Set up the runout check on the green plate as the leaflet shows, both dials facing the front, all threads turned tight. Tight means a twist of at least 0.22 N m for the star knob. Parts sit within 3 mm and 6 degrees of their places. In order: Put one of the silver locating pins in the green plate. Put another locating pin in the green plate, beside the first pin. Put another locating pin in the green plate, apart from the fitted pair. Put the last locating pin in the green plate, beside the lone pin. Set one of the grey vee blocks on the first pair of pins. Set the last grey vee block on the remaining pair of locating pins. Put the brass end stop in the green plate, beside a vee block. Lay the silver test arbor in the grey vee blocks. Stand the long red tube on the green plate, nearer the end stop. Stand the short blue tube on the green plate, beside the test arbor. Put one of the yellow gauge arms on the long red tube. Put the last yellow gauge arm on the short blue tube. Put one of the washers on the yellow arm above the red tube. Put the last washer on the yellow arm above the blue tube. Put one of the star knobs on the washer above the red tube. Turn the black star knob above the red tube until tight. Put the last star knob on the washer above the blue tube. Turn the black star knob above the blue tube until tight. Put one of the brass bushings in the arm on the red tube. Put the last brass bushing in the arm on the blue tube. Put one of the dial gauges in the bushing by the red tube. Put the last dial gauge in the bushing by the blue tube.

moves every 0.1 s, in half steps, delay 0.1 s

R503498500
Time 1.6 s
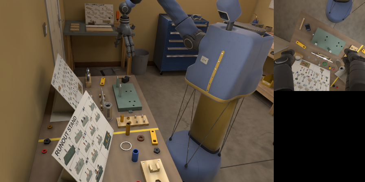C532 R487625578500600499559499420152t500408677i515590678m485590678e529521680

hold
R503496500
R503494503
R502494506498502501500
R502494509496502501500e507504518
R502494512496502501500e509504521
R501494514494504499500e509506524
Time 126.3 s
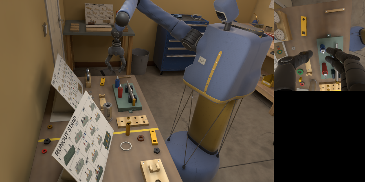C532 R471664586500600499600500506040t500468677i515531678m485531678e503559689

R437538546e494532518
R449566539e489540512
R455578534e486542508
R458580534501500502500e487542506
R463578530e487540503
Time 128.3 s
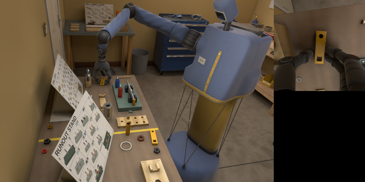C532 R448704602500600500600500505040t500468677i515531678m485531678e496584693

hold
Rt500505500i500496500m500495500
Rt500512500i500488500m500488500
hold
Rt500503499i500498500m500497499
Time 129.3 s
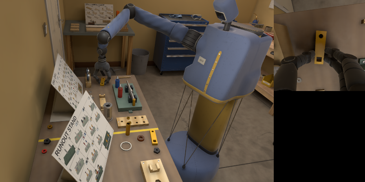C532 R448704602500600500600500505025t500477676i515524678m485524678e496585693

Ri500489497
hold
hold
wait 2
R503494500
hold
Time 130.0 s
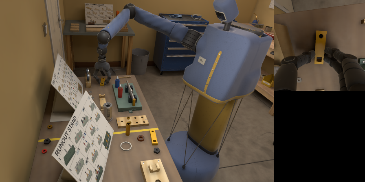C532 R448704602500600500600500505025t500477676i515524678m485524678e496585693

hold
hold
R503476500
R504452499501502502500
R511430488501506502500
R520416477500512500500e505470493
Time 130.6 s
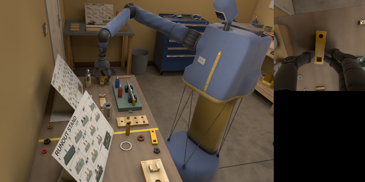C532 R449696601499600500600501503025t500477676i515524678m485523678e497582695

R528410467500520500500e502464483
R534408460500526500500e501460479
R538410454502530499500
R541414452502534499500
R544418446500540500500e505440465
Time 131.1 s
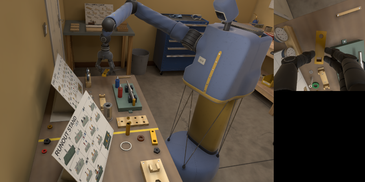C532 R456675592499600500598501481025t500477676i515524678m485523678e498572690

R547426444500546500500e513418459
R557444434499554498500e508426450
R565470425499564498500e496456447
R565486422499568498500e486478444
R564492420499568498500e482488443
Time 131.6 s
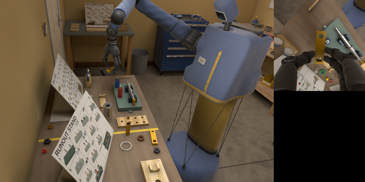C532 R471661574499600500577501436025t500477676i515524678m485523678e498555676

R567494421499566498500e482490440
R569496419497562500500e484492439
R565506425497552500500e482498440
R555516435499542498500e481506444
R536532458497526497500e481518464
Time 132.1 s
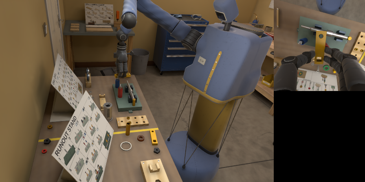C532 R488662554499600500531500405025t500477676i515524678m485523678e494552658

R517540479497512497500e485524484
R505526496
R503506500
R504496499498500501500
hold
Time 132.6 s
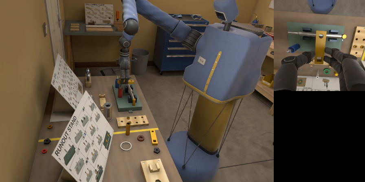C532 R491668550500600499523499403025t500477676i515524678m485523678e492554656

hold
hold
hold
R503498500
R503498500
hold
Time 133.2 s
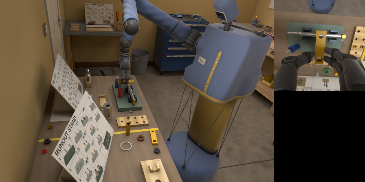C532 R491668549500600499523499403025t500477676i515524678m485523678e492555656

hold
R501500502500498497500
R501506502499498496500
R504520499503498500500
R507530497505500506500
R506522495505500506500
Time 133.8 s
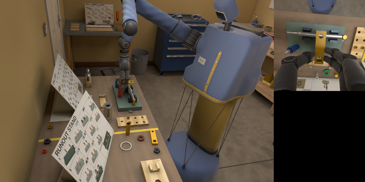C532 R491672550501600500524500403025t500477676i515524678m485523678e491556653

R504510499
R504502502
R501500502
R498498501
R500500500
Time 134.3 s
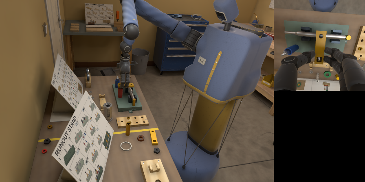C532 R491675550499600501524501403025t500477676i515524678m485524678e490557652

R501500502497500497500
R503504500496500495500i500488496m500488497
R503508500496500495500
R502512499496500495500
R502508499
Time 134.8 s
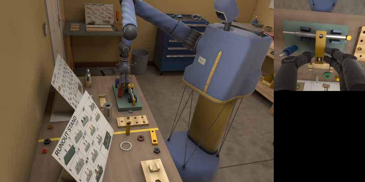C532 R491677550502600499524498403025t500477676i515524678m485524678e489560655

hold
hold
Rt500507497i500494498m500494498
Rt500501500i500499500m500499500
Rt500499500i500502500m500501500
Rt500498500i500503500m500503500
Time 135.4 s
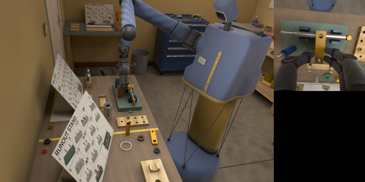C532 R491678550503600498524497403028t500475677i515526678m485525678e489561655

Rt500497500i500504500m500504500
Rt500497500
Rt500497500i500501500
hold
R503478500e505488503
R503444500t500499500e515472509
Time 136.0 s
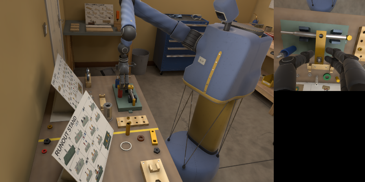C532 R491678550503600498524498403035t500471677i515529678m485528678e490560655

R512420483500496500500t500497500i500502500m500503500e516462495
R528420455500486500500e514458466
R542446425501472502500i500502500e506460428
R557484398501460502500e499472393
R564514382501452502500e494486374
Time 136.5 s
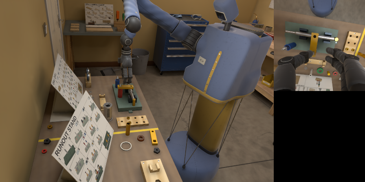C532 R497662538502600498538498408040t500468677i515530678m485531679e493548641

R566532381498448501500e497496369
R567536385498446501500e501502371
R567536385498444501500e506506370
R565536383498442501500e513510369
R565538383498440501500e521512370
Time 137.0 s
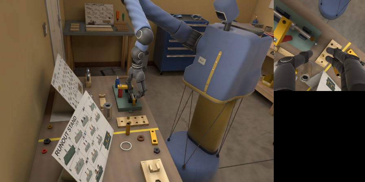C532 R514671506501600500578499437041t500468677i515531678m485531679e495547603

R567538382497442500500e528514372
R567538382497444500500e534516373
R565538383498446501500e539520373
R564542385497448503500e545526377
R558546394497456503500e545530390
